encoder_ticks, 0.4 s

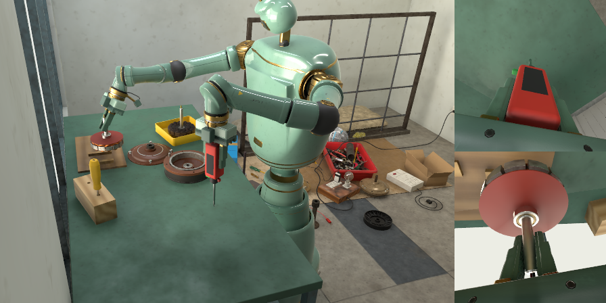R joints 79 29 -60 68 81 -89 51, 702 -232 153, 50 7 -86, -12 99 1, 14. L joints 106 52 -85 89 140 -126 106, 521 319 244, 0 0 -100, -40 92 0, 42. Torso joints 330. Base. Camera 1026 1250 842, -45 -76 -47, -87 49 4
2946,2381,1367,2818,2967,1039,2629,14,3253,2641,1076,3064,3637,612,3257,42,330,0,0,2048

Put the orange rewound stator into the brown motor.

2921,2428,1335,3069,2983,935,2862,0,3253,2643,1076,3068,3637,612,3258,32,331,0,0,2048
